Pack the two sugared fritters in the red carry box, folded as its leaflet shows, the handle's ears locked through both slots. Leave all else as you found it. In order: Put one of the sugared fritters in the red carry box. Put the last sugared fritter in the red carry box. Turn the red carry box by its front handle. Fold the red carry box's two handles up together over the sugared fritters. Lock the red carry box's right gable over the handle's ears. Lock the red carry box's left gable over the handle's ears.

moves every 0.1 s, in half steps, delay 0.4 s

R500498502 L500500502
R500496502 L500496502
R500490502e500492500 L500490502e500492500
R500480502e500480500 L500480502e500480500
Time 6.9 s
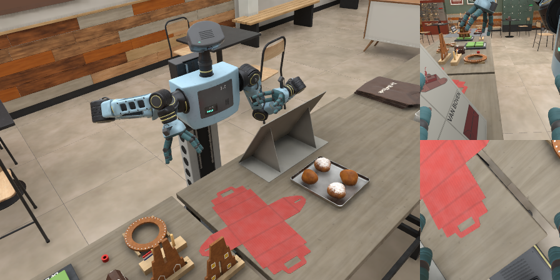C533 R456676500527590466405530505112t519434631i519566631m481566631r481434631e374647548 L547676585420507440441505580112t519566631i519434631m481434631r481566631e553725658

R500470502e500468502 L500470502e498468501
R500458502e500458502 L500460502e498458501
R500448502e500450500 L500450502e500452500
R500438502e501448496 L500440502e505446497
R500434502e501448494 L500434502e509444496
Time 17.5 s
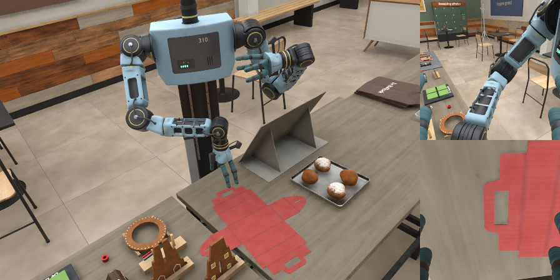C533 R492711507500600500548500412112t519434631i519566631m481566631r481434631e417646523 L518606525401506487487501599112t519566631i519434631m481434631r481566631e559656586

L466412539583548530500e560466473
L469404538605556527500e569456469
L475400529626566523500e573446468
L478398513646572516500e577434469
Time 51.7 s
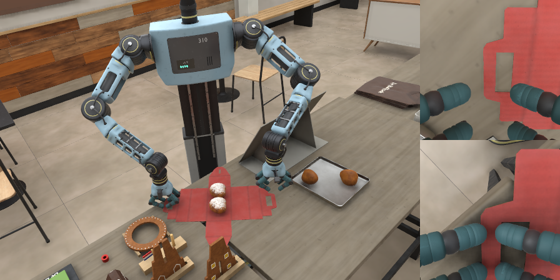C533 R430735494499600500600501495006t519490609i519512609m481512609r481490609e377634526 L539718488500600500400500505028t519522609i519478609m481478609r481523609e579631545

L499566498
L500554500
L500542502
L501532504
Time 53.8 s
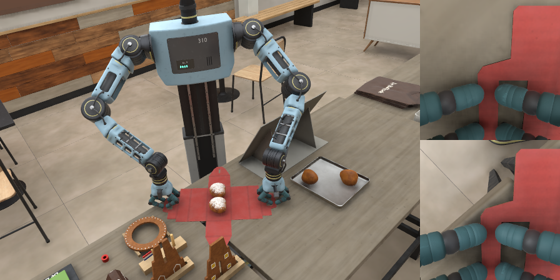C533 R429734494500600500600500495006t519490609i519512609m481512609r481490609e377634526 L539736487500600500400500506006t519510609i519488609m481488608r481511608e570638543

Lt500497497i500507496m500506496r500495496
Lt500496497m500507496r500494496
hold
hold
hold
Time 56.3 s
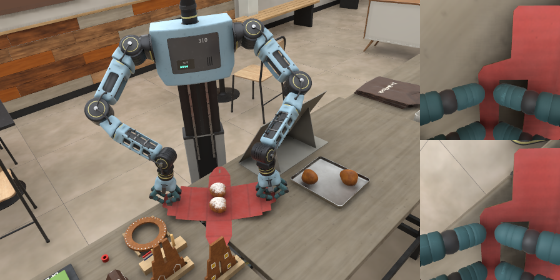C533 R430726494476597502597524494006t519490609i519511609m481512609r481490609e385634520 L539726487523597498403523506006t519510609i519488609m481489609r481511609e569635539

R531444501501502521500 L468444505499500479500
R531450501501502515500 L468450505499500485500
R527460500500500510500 L472460504500500490500
R518474500 L481474504
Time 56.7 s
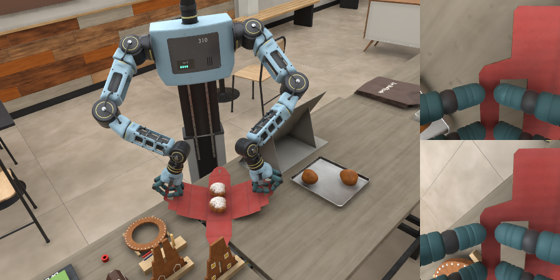C533 R433716493456590503590544495006t519490609i519512609m481512609r481490609e393633515 L536716487543590497410543505006t519510609i519489609m481489609r481511609e564634534

hold
Lt500495496i500505498m500505498r500492493
Ri500492493m500492493r500504498
hold
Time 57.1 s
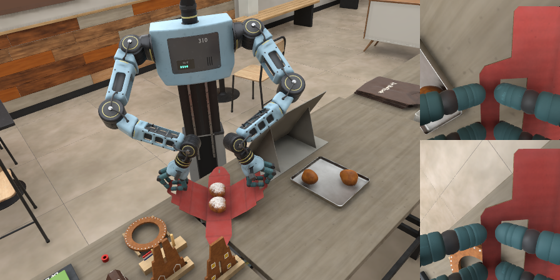C533 R438708493449586503586551495006t519490609i519512610m481512610r481490608e398632512 L531708488551586496414551505006t519511610i519489608m481489608r481511610e561633531

hold
R498496501t500502500i500494496m500494496r500503499 L500496502t500497497i500503498m500503498r500495495
R496494501t500501500i500499499m500499499r500501500 L501492502t500499500i500501500m500501500r500499499
R493488503499502494500t500498500i500502500m500502500r500498500 L506488501501502506500t500502500i500498500m500498500r500502500
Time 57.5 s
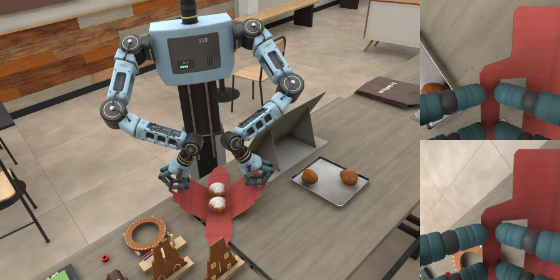C533 R439707493448585503585552495006t519490608i519512610m481512610r481491608e399632512 L530707488552586497415552505006t519511610i519489608m481489608r481511610e561633531

R489484504499502485500t500496500i500506501m500504500r500496500 L512484503501500515500t500504500i500496500m500496500r500504500
R485480505497500477500t500490500i500510501m500509500r500490500 L518480502503500523500t500510500i500491500m500491500r500509500
R481478504499500471500t500483504i500517504m500516504r500483504 L520476503501500529500t500517503i500482505m500483505r500516503
R483480504498500473500t500476511i500522510m500522510r500478511 L516478500502500527500t500523510i500477511m500479510r500523510e549476520
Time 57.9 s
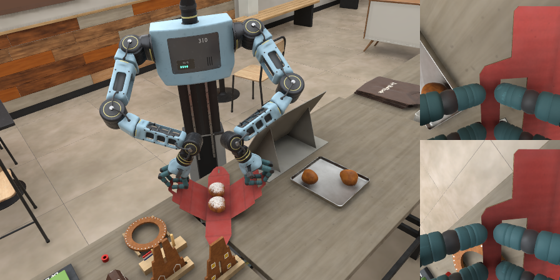C533 R438706493449586503586551495004t519490609i519511609m481512610r481491608e398632512 L531706488551586497414551505006t519511610i519489608m481489608r481511610e561633531

R485484503499500479500i500519509r500481510 L512482501501500523500i500481511m500482511
R491490502499500487500r500486508 L508490500m500487507
hold
Ri500502501
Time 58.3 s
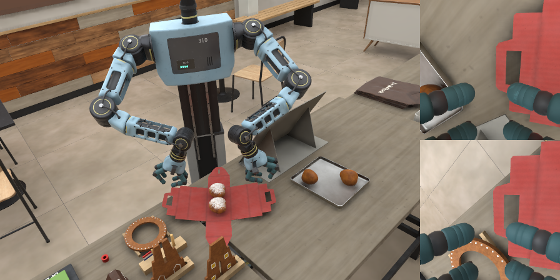C533 R436703493462592503592538494037t519473614i519526614m481527614r481476612e387629514 L533703488538593497408538506038t519528614i519474613m481475613r481526613e570630535

hold
hold
hold
Lt500503502i500497501m500497502r500504502
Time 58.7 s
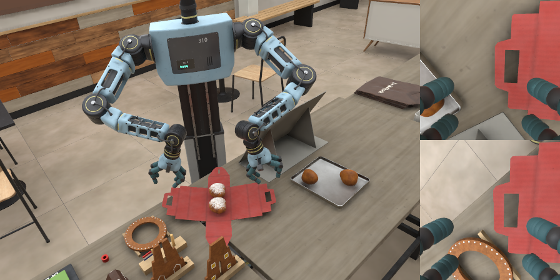C533 R435702493467594502594533494060t519462620i519538620m481537620r481463620e384628516 L534702487532595498406532506060t519538620i519462620m481463619r481537620e573628536

Lt500517506i500483505m500482506r500518506
Lt500537503i500462503m500462503r500538503
Lt500547494i500451494m500451494r500549494
Lt500538488i500458488m500459488r500541488
hold
Lt500508493
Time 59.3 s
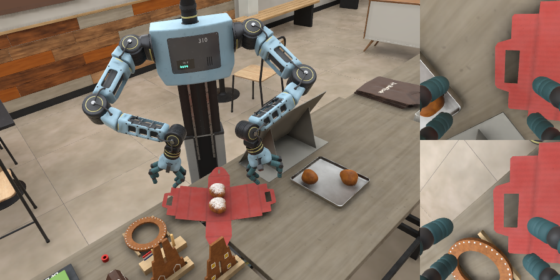C533 R435702493467594502594533494060t519462620i519538620m481538620r481462620e384628516 L534702487532595498406532506092t519555626i519447625m481447625r481553625e573628536

Lr500503497
Lt500503498
Rt500498501i500501501m500502501r500498501 Lt500505496
Rt500491506i500508506m500509506r500492506
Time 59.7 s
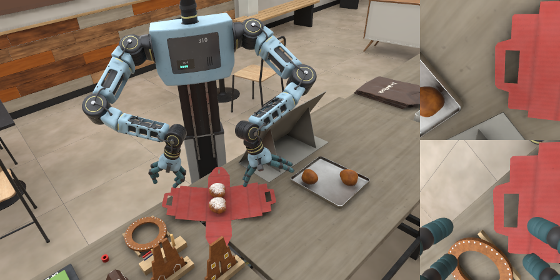C533 R435702493467594502594533494060t519462620i519538620m481538620r481462620e384628516 L534702487532595498406532506112t519592615i519406614m481407614r481593614e573628536

Rt500482510i500518510m500518510r500482510
Rt500478510i500524510m500524510r500476510
Rt500482506i500520506m500520506r500479506
hold
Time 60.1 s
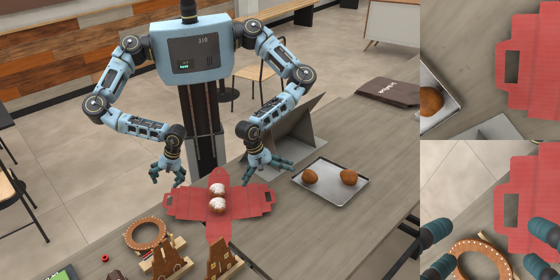C533 R435702493467594502594533494065t519459622i519540621m481540622r481460622e384628516 L534702487532595498406532506112t519594613i519405613m481406613r481594613e573628536

Rt500495500m500505500r500495500
hold
hold
R498502501501508494500 L501500502501500504500t500487509i500514509m500513509r500487509
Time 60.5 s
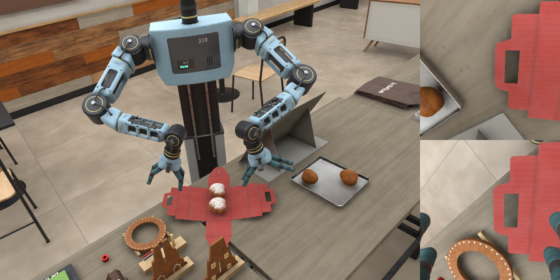C533 R435702493467594502594533494112t519436632i519564631m481564631r481435631e384628516 L534702487532595498406532506112t519594613i519405613m481406613r481594613e573628536

R496504501504516491500 L502500500500500510500
R494508501508526483500 L504502501500500518500t500487508m500512507
R492510500509532479500 L506502499501500523500t500489506i500510505m500511506r500491504
R492510500510536476500 L508502500502500527500t500490506i500510506m500510506r500492504
R490510500510540476500 L509502498501500531500t500488507i500513508m500513508r500492505
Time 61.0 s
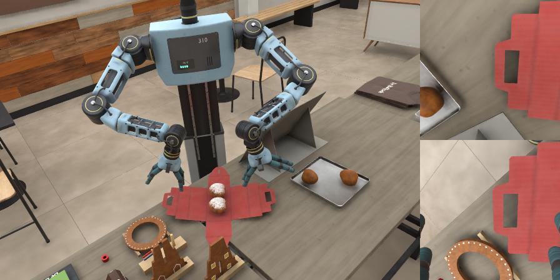C533 R435702493469595504595531491112t519434631i519566631m481566631r481434631e383628516 L534702487530595498405530506112t519585620i519414620m481414619r481586620e573628537

R490510500510540476500 L509504498500498533500t500490506i500511507m500511507r500488507
R490510500510540476500 L509504498500498533500t500490504i500511505m500511505r500489506
R490510500510540474500 L509504498502500533500t500490502i500511503m500511503r500488505
R490512500510540474500 L508504500502500533500t500494500i500511501m500511501r500489502
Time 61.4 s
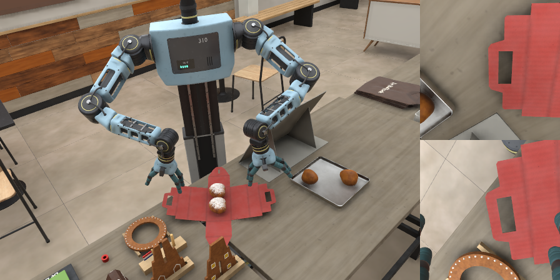C533 R434704493483598514594520473112t519434631i519566631m481566631r481434631e378628520 L535703487516599499401516506112t519572627i519426626m481426626r481576625e578627541

R490512500510540474500e472494522 L509504498502500533500t500496500i500506500m500506500r500493501
R492510500510540474500 L507504497500500533500t500496500i500504500m500504500r500495500
R492510500510540476500 L509504498500498533500t500499500i500501500m500501500r500499500
R492510500510540476500 L509504498500498533500t500496501i500507502m500507502r500494502
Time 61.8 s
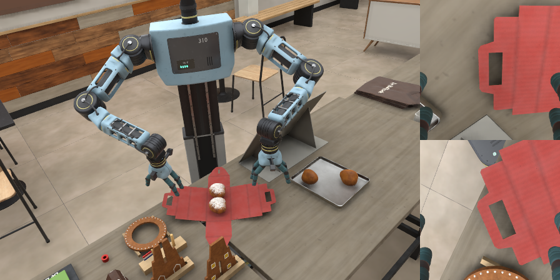C533 R433706493502597522588509452112t519434631i519566631m481566631r481434631e373628524 L536704486497600500400497506105t519560631i519439631m481439631r481563631e582626545

R489512502510540476500 L511504498500498533500t500499500i500501500m500502500r500497500
R491510502510540474500 L509504498500500533500t500497501i500504501m500505501r500495501
R491510502510540474500 L509504498500500533500t500494501i500508501m500508501r500491501
R491512502510540474500 L509504498500500533500t500501499i500498499m500498499r500502499
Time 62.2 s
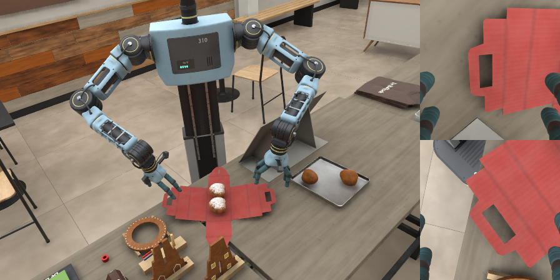C533 R432708493522594525575501434112t519434631i519566631m481566631r481434631e369627528 L537704486478597501403478505098t519557631i519443632m481443632r481558631e584626549

R491512502510540474500 L509504498502498533500t500499500i500502500m500502500r500498500
R491512502510540474500 L509504498502498533500t500504499i500495499m500495499r500504499
R489512502512542476500 L507506497500500533500i500497499
R491512502510542476500 L507506497500500533500r500503499
